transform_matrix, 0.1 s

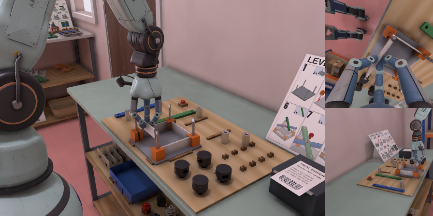R 325 -25 104, -6 1 -100, 96 -29 -6, 2, tips 0 -11 147, 7 5 146, -6 5 146. Base. Camera -223 -582 517, 67 60 -42, 66 -75 -3
matrix: 0.291 0.955 -0.058 0.325 0.957 -0.291 0.008 -0.025 -0.009 -0.058 -0.998 0.104; gripper: 0.002; thumb: 0.000 -0.011 0.147; index: 0.007 0.005 0.146; middle: -0.006 0.005 0.146
base: 0.000 0.000 0.000

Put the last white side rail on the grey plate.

matrix: 0.292 0.955 -0.059 0.325 0.956 -0.292 0.013 -0.026 -0.005 -0.060 -0.998 0.084; gripper: 0.000; thumb: 0.000 -0.004 0.143; index: 0.000 0.000 0.142; middle: 0.000 -0.001 0.142
